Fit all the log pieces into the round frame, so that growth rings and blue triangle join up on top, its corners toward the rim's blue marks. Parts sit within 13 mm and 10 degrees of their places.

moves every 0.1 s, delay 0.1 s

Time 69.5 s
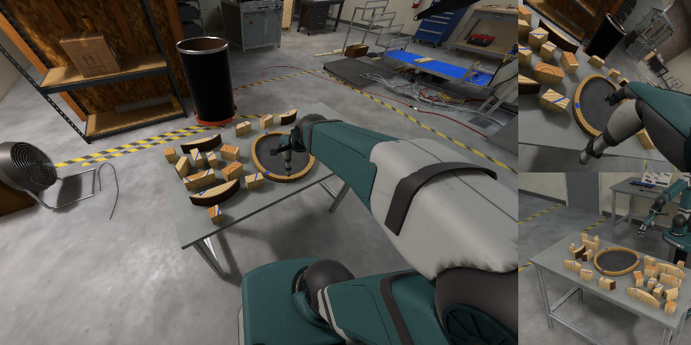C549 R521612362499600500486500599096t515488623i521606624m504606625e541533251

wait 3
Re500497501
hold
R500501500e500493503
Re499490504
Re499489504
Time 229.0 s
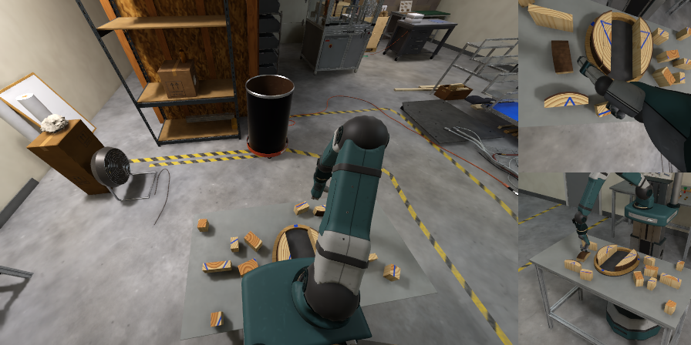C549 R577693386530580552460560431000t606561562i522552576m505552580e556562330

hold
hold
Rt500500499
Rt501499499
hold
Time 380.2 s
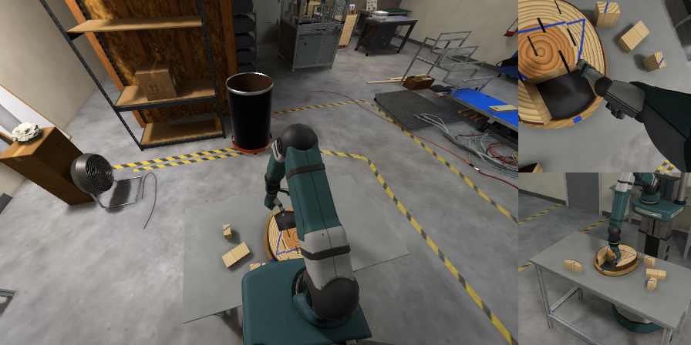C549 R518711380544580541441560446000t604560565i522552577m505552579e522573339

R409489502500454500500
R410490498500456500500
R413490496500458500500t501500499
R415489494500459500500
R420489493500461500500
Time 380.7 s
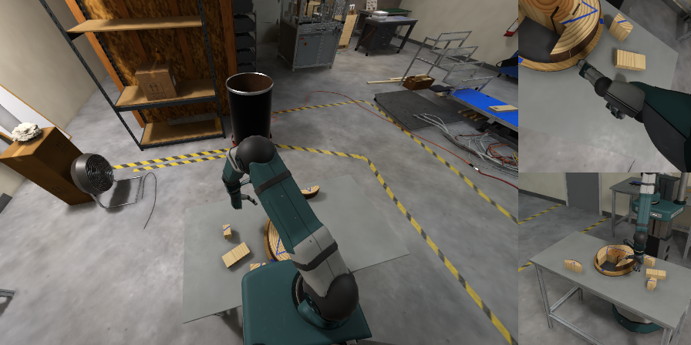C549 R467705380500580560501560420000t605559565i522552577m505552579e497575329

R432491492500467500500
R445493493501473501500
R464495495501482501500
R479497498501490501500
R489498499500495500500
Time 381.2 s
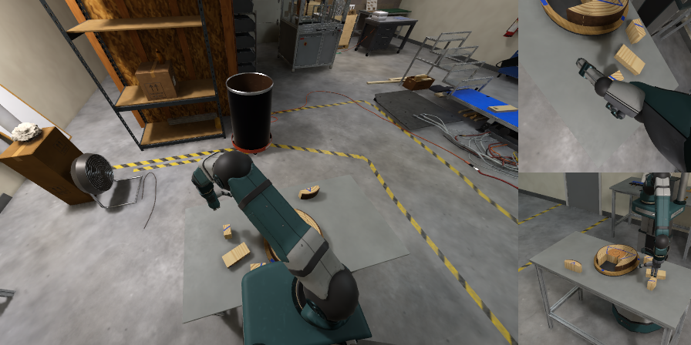C549 R437701375471580552539560430000t605559564i522552577m505552579e484580322

R495499499500498500500
Rt500501500
hold
hold
Rt500499499
Rt501499499 B499500500
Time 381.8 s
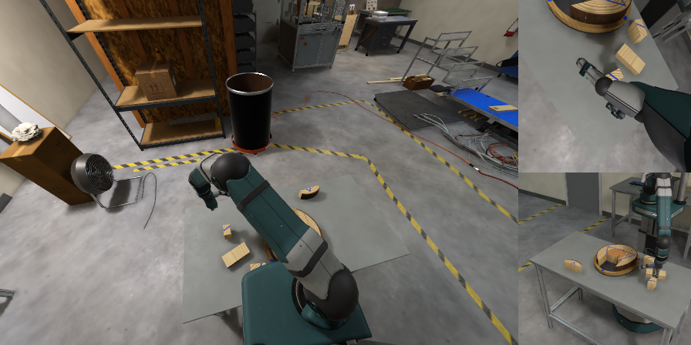C549 R434701375469580551541560432000t605560564i522552577m505552579e482581321

B491500500
Rt500501500 B479500499
Rt500500499 B472500494
B477501490
hold
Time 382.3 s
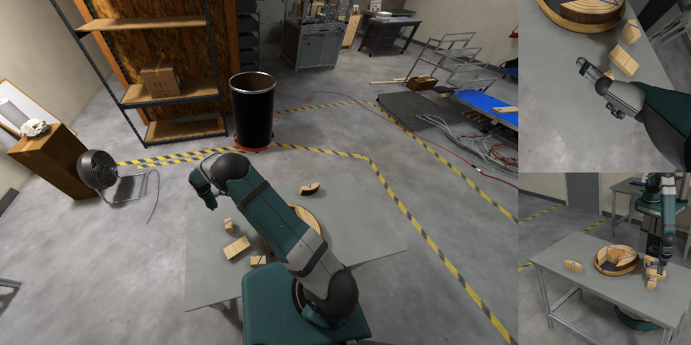C548 R434700376469580552541560432000t606560563i522552577m505552579e482581324

Rt500501500
Rt499501500
hold
Rt500500499
Rt499501500
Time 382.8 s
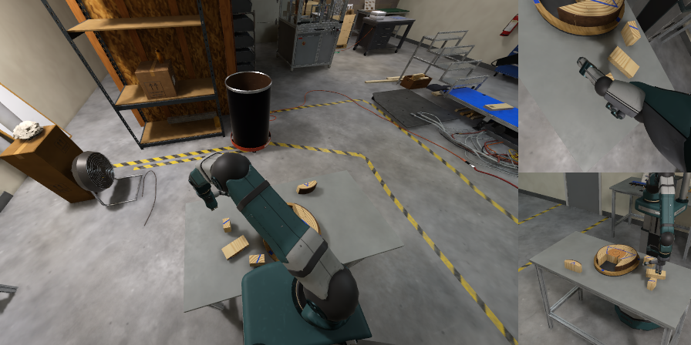C549 R434700375469580552541560432000t605561563i522552577m505552579e482581322

hold
Rt499501500
hold
hold
Ri500499501 B500500500
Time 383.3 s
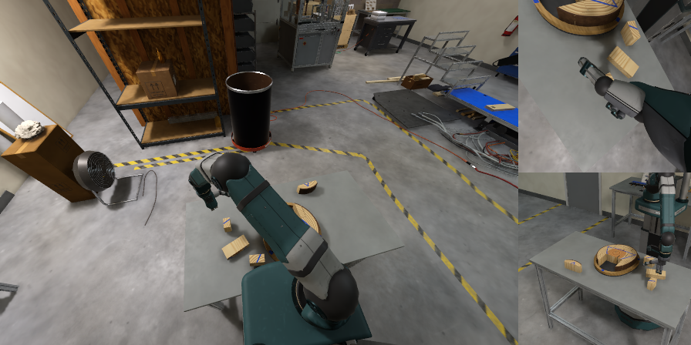C549 R434701375469580552541560432000t604562562i522552577m505552579e482581321

Rt500486514i499498516m500500506
Rt489465536i499509538m500507524
Rt465448550i499536545m500529540
Rt433446546i499554529m499546537
Rt427458526i501543509m499544521
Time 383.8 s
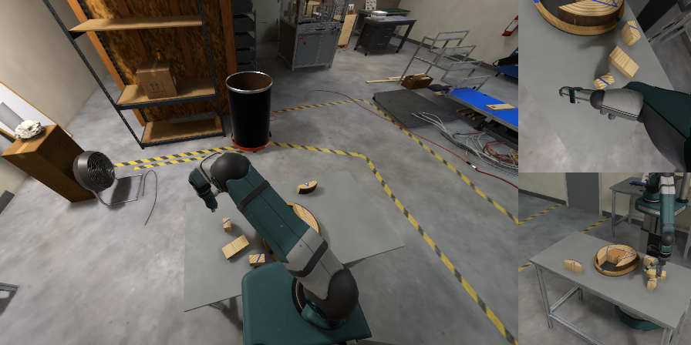C549 R434701375469580552541560432036t585519606i521573623m505568614e482581321

Rt448477509m499527505
Rt477490500i500506498m500512500
Rt490497499
R501500500500502500500t493507501i500495501m500496500
R503499500501506501500t494511501m500490500
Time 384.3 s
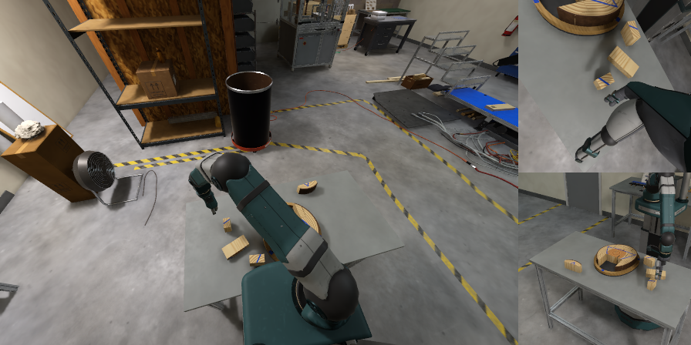C549 R434701375469580552541560431096t520488623i521603625m504605625e482581321

R505499501502513502500t497508501m500495500
R510498501503522504500t499504500i500502499m500495500
R514498500503529505500
R517497500503533506500
R519497499503535507500t500501500i500507498m500500499
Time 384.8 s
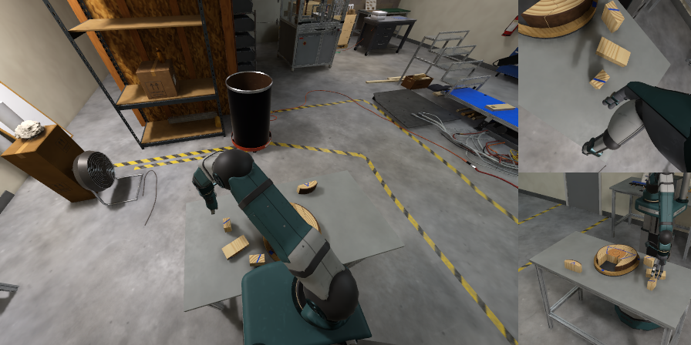C549 R440700376486576564509565425082t515498624i521595627m504596625e484578321

R521498496502535508500t500507501i500504499m500498500
R522498494502535509500t499500500i500503498m500499500
R523498493501535509500t500499500m500500501
R523500491500535510500m500501500
R523501489500535510500t500498500
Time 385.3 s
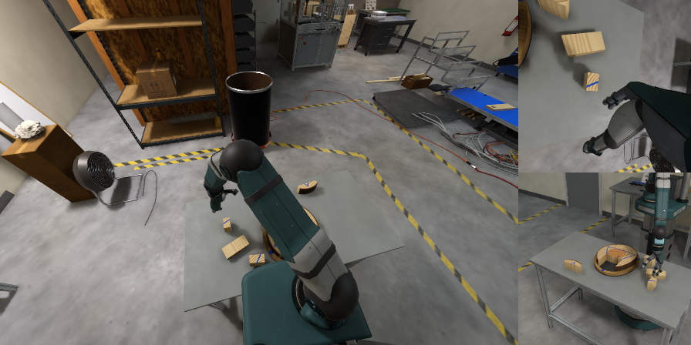C549 R453699373518574565452564440081t515500625i520595627m504595626e489570320

R523501487499535511500i501504498
R523502484499534512500i501504498
R522503482499534512500t500506501m500498500
R521503481498533513500t501516501i500498500m500494500
R521505479498533514500t501526500i500492501m500491500
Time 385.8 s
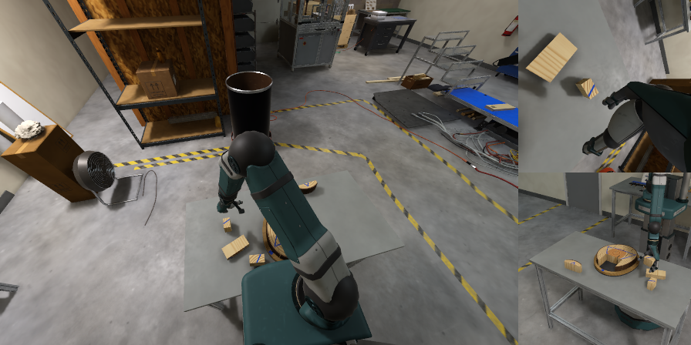C549 R466700364538582544413548486079t515501625i521595627m504594625e495564319

R519506478497533515500t501522499i500492501
R517507476497533515500t499486499i500509497m500505500
R515507475496532516500i500512497m500508500
R513508475496531517500i500512497
R510509474496531518500i501508497
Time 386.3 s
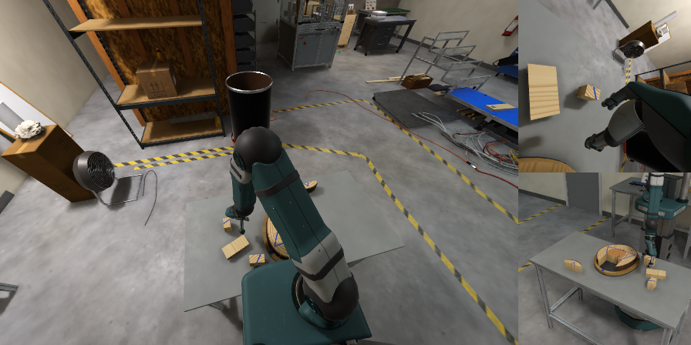C549 R475704351531594516411522540074t515503625i521591628m504594625e498561319

R508510474495530519500i501508497
R506511474494528519500i501507497
R504513477495524517500i500505498
R502518484496517513500i500504498
R501524490497511509500i500504498
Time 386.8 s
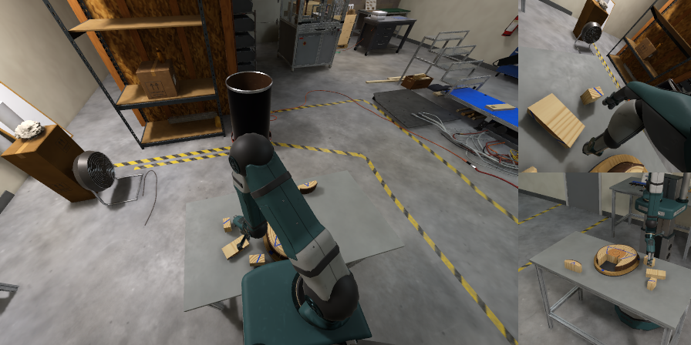C549 R478710337501600498438502578081t515499625i521595627m504595625e495568322

R500528495i500505498
R500528498i500505498
R499524500i500505498
R499520500i500504498
R500519499i500504498
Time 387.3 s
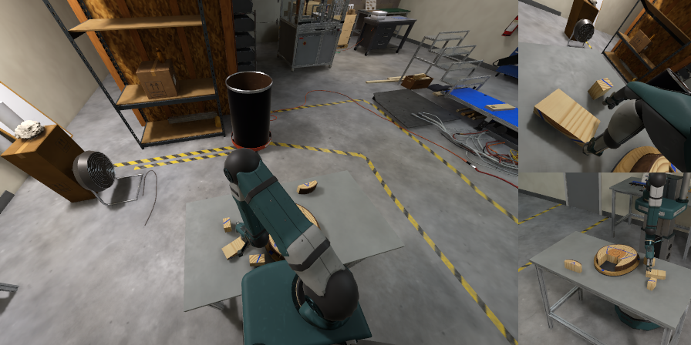C549 R477724335495600496443500582081t515499625i521595627m504595625e488584329

R500518499i500504498
R499518499i501504498
R499517500i501504498
R499517499i501504498
R499515499500499500500i500504498
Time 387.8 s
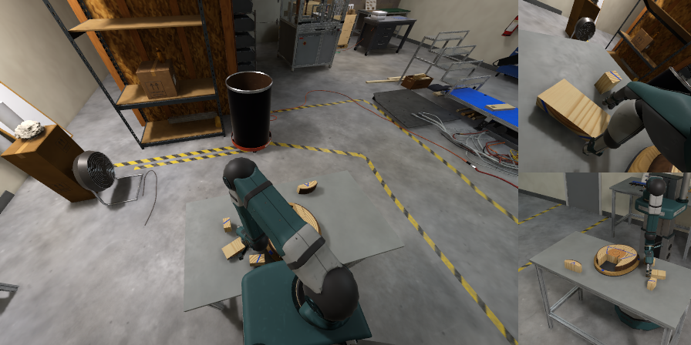C549 R477734335495600496443500582081t515499625i521595627m504595625e486595331

R500511500i500504498
R500506500i500504498
R500502500i500505498
Ri500505498
Ri500505498
Ri500504498
